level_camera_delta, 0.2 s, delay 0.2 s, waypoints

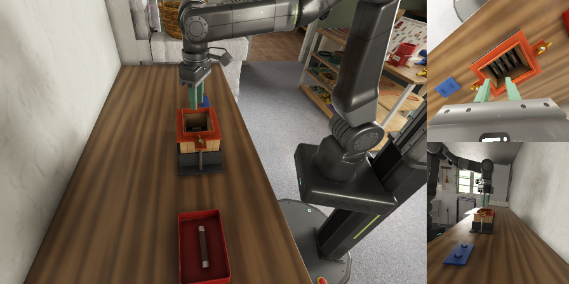R -40 335 554, 0 100 0, -35 0 -94, 34. Base. Camera 502, 2 67 75, 100 -3 0

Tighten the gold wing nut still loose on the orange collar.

R490500565500424500500 B500500500
